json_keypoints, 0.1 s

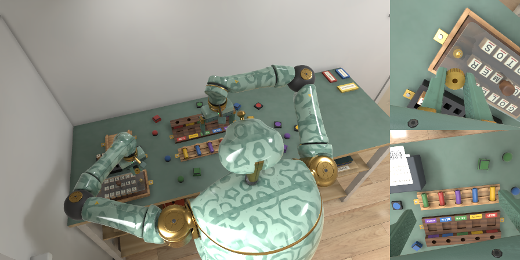R 410 -37 319, 0 0 -100, 0 100 0, 110. L 481 328 112, 0 1 -100, -23 97 1, 23. Base. Camera -215 240 1140, 61 -18 -77, -35 -93 -6
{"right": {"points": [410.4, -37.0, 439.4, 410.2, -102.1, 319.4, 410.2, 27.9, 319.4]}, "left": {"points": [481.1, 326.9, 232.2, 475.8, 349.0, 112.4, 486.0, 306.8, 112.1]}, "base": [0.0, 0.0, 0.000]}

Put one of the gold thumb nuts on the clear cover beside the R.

{"right": {"points": [410.4, -37.0, 439.4, 410.3, -102.0, 319.4, 410.2, 28.0, 319.4]}, "left": {"points": [478.4, 326.7, 228.5, 474.2, 344.6, 108.6, 482.3, 310.7, 108.3]}, "base": [0.0, 0.1, 0.000]}
